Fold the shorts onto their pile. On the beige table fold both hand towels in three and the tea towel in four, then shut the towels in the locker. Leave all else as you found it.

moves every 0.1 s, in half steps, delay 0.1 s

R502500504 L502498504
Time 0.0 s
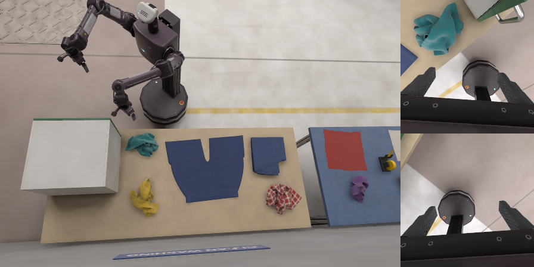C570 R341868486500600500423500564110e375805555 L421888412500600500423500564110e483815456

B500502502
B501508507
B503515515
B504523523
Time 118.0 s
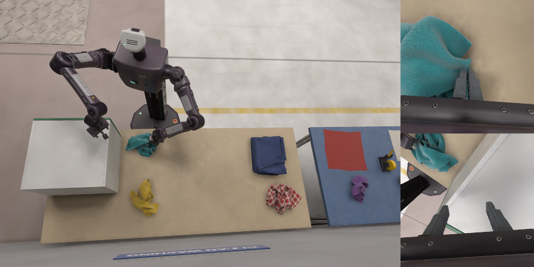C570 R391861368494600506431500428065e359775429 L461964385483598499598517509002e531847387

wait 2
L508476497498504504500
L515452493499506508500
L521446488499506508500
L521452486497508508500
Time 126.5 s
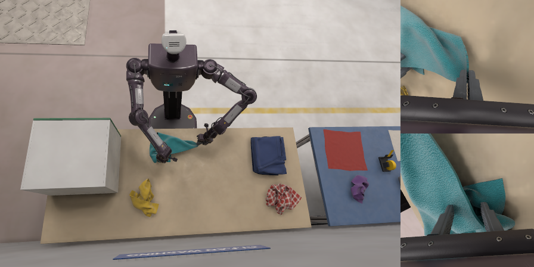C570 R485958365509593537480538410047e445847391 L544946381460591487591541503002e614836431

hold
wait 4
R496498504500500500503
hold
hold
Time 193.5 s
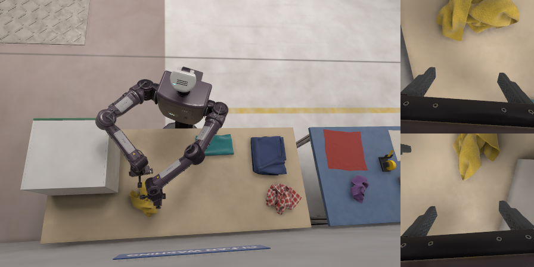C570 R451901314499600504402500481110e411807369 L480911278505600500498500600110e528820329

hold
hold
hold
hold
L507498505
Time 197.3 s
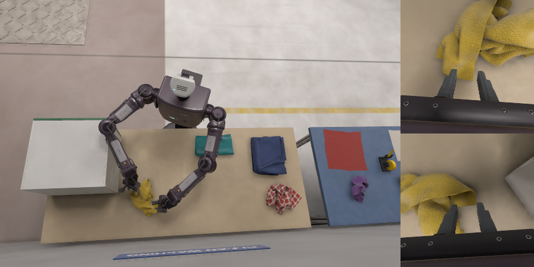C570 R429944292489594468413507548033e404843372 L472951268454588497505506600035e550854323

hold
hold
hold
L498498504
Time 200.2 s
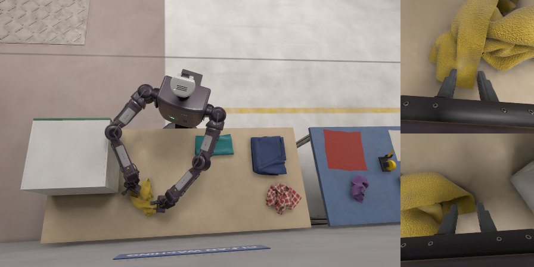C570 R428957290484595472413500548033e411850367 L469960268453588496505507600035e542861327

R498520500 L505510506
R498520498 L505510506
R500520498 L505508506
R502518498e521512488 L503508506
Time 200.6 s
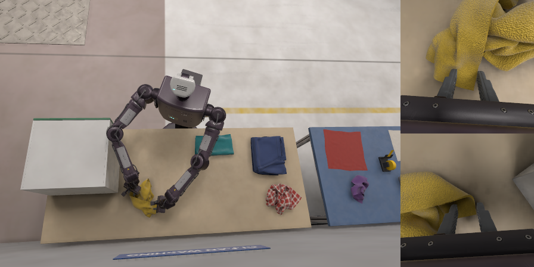C570 R427961289484595472413500548033e412853367 L469963268453588496505507600035e540863329

R500518500 L504508504
R500516500 L505508506
R500512500
hold
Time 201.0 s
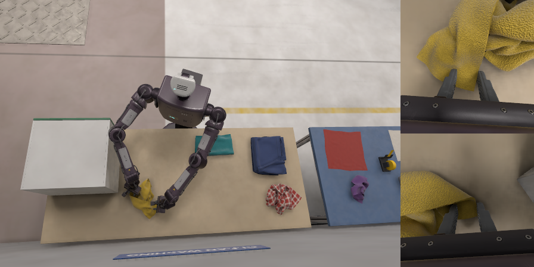C570 R427965289484594471413500548033e415855366 L469964268453588496505507600035e537866331

hold
R500506500502500500493 L504508504500500498493
R502506500502500502490 L504506504500500498490
R504506500500500502500 L504506502500500500490
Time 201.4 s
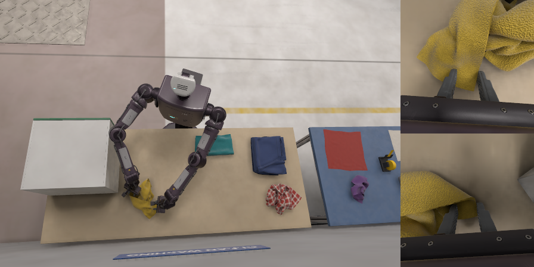C570 R427965289485595472413500548033e415855365 L469964268453588496505507600035e536866331

R506506499500500500490 L504506500
R504506502500500500490 L504506500
R504506502500500500490 L504506500e493508509
R502506502502500502496 L506506499
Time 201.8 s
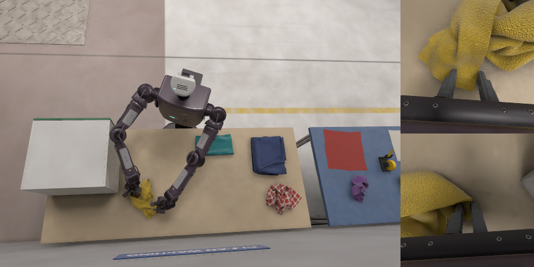C570 R428965288485594471412501548013e416856365 L468964267452588497505506600036e534868333

R504506502502500502493 L506506499
R504506502 L504504502500498498490e491512509
R504506502 L504504502498500498490e495510507
R506506501 L504504500498500500490e495512509
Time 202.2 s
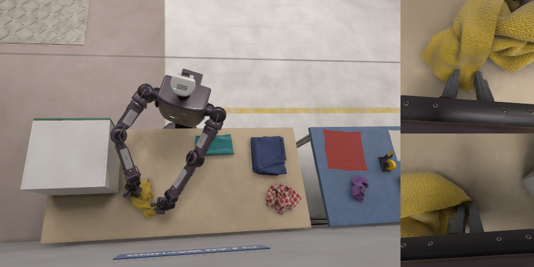C570 R428965288484594471413500549007e417856365 L468964266453588497505507600026e533868334

R506506501 Le495514511
L506504503500500500492
L507504505500500500492e498508504
hold
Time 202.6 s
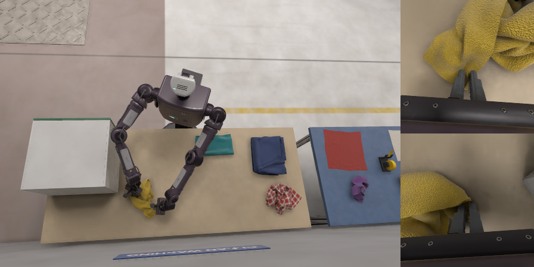C570 R429965287484594471413500549006e417856364 L468964265452588496506507600007e532870335

hold
hold
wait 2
R509482507500490498500 L515484513504498498500
R515458513500482498500 L520460518506500497500e550444455
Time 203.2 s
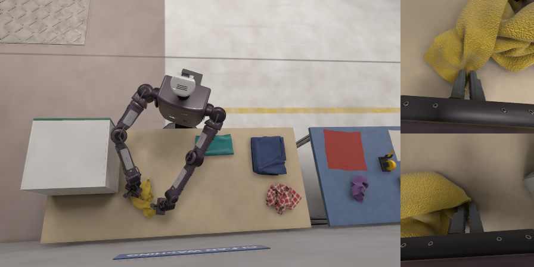C570 R429965287484594471413500549006e417856364 L468964265452588496505507600007e532870335

R515442513500480500500 L520440518504504500495e556446459
R518434516500476502500 L524430524506504499500
R518424520500470502500e475448512 L529420525508504499500
R518422520500466500500 L531420525506504499500
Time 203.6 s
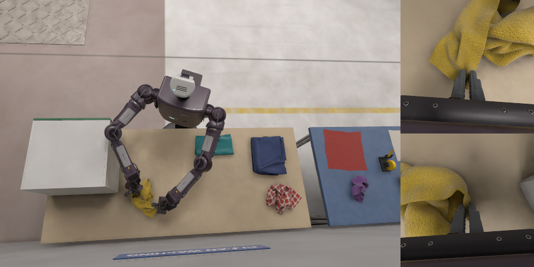C570 R432954290489595469406500534006e410848368 L472954268453588500506503600007e546857325

R516428519500466500500 L530428523504504500500
R516436517502466500490 L530438521504506500500
R513442515502466500500 L528442519502506500500
R513446515500464500500 L530446517502504500500
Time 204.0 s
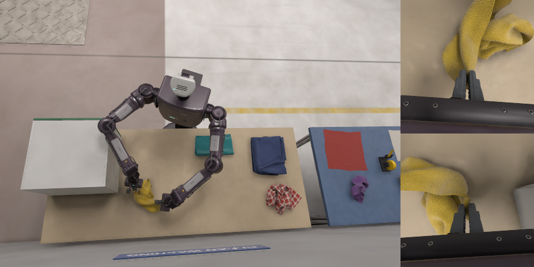C570 R435938294497595468400500509006e403837373 L478938272454588504510501600004e560846321

R513448515500464500500e489468515 L530448517502504500500
R513450515500464500500e493466513 L530448517500506498500
R513452515500464500500 L530450517
R511452515500464500500 L530452517500504500500
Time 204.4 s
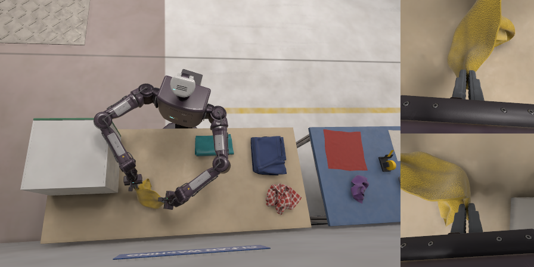C570 R438927296505595468402499482004e399829377 L484927276454589506513500599004e570838321

R511452513502466500500 L530454517502506500500
R513450513502466500500 L530448517e525468506
R511448515500464500500 L530446517500504498500e525464508
R511442515500464498500 L528444519500506498500
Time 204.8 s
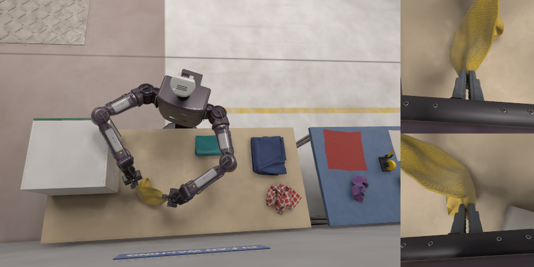C570 R441916299514595471410500457004e398824381 L490916279455589507516500599004e578832322

R513438515500464500500e505468508 L528440519
R513436515500464500500e509462505 L528436519500506500500
R514432517500464500500 L530432523500506500500
R516426519500464500500 L532426525502506498500
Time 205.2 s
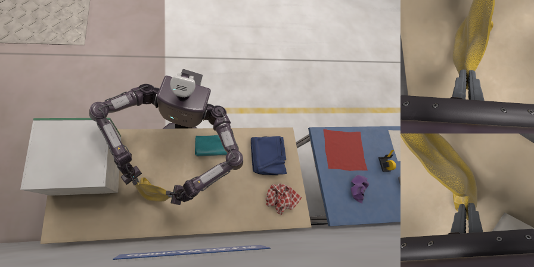C570 R443903302521595475425500434004e397817385 L496903283456589508519501598004e585824325

R516422519500464500500 L532422525502506498500
R514422519502466500500 L531420525500506498500
R514418517502466500500 L528418523500506498500
R513416515500464500500e528454497 L526418520500506498500e508454519
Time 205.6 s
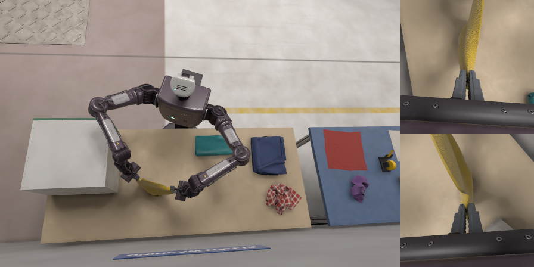C570 R446887305527595482445500416004e398809388 L503886288457590510523500597004e592817329

R511416513500464500500 L520416516500506500500e500450520
R505416508500470500500 L513416511e489456515
R501416506500480500500 L509416507502502498500e481456514
R500416504500490500500 L504416504e473448517
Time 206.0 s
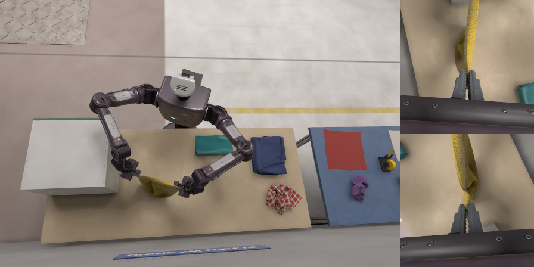C570 R448868307531594489468500405004e404799389 L507868291457590511526501597004e595808334

R498414502 L500414502500502500500e470440523
R498414504 L500412504e466440527
R501412506e557448503 L502410504e461440530
R500410504e569442504 L504410504e455440532
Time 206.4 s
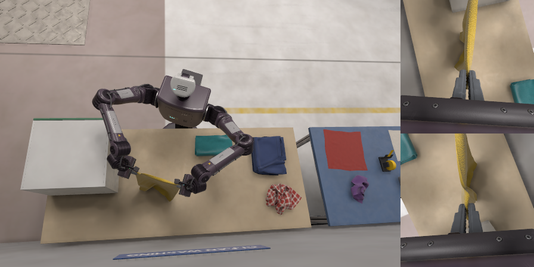C570 R448849307532594491472500404004e411791390 L507849291457590512527500596004e590796340

R500408504e577442503 L502410504e447438537
R498436504e560462498 L502436504
R498474504e529486493 L500474502
Re509498491 L500498500
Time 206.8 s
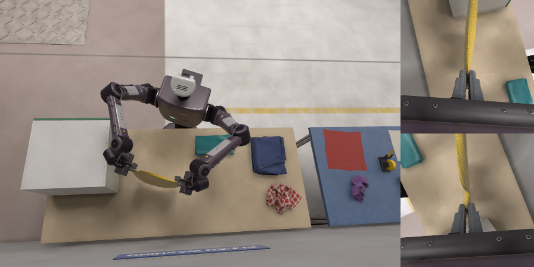C570 R448831308531594491472500404004e424779393 L508831291457590512527500596004e582784347

hold
R498502502
hold
hold
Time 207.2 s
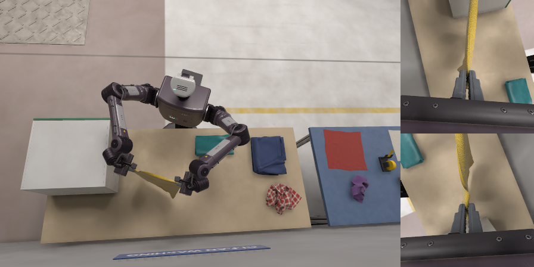C570 R448831307532594491472500404004e424779393 L508831290457590512527500596004e582784347

hold
hold
hold
hold
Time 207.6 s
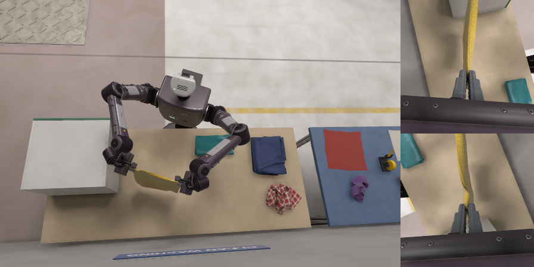C570 R448831308532594491472500404004e424779393 L508831291457590512527500596004e582784347

hold
hold
hold
hold
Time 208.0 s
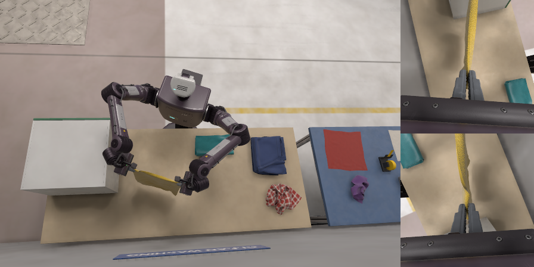C570 R448831308532594491472500404004e424779393 L508831291457590512527500596004e582784347

hold
hold
hold
hold
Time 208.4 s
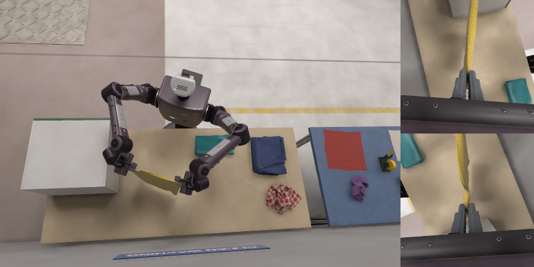C570 R448831308532594491472500404004e424779393 L508831291457590512527500596004e582784347

hold
hold
hold
hold
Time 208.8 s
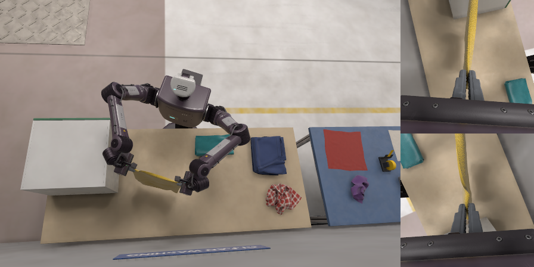C570 R448831308532594491472500404004e424779393 L508831291457590512527500596004e582784347

hold
hold
hold
hold
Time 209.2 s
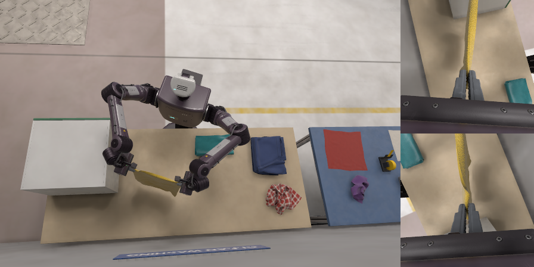C570 R448831308532594491472500404004e424779393 L508831291457590512527500596004e582784347

hold
hold
hold
hold
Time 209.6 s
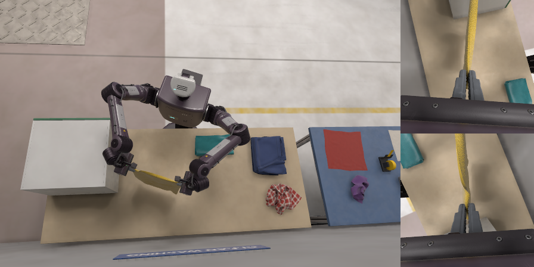C570 R448831308532594491472500404004e424779393 L508831291457590512527500596004e582784347

hold
hold
hold
hold
